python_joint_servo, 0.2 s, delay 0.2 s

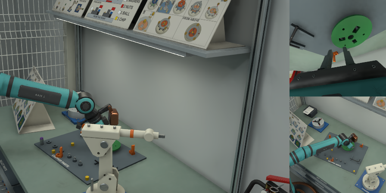R joints 39 3 103 0 44 0, 621 -461 76, 38 -31 -87, 64 77 0, 33. Base. Camera -455 -1405 797, 78 54 -33, 58 -81 4
arm.servo_j([0.689, 0.047, 1.805, 0.001, 0.772, 0.006])
arm.gripper.move(0.033)
base.move(0.000, 0.000, 0.000)

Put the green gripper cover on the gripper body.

arm.servo_j([0.690, 0.053, 1.837, -0.002, 0.727, 0.010])
